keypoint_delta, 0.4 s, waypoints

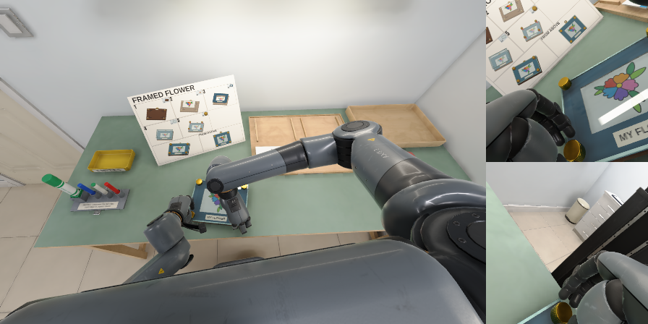R -9 666 188, -1 100 -1, 42 0 -91, 31, tips 17 23 124, 26 70 125, 6 70 124, -13 40 67. L -194 666 207, 0 100 -1, 16 -1 -99, 30, tips 17 -24 123, 26 -70 124, 6 -70 124, -13 -40 66. Base. Head -9 57. Camera 1470, 0 84 54, 100 0 0

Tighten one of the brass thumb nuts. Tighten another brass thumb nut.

R500501497506500494493501511t500508500i499494500m500493501r500500499 L502500501497501507503501493t500494500i499505500m500507500r500500500 B500500500
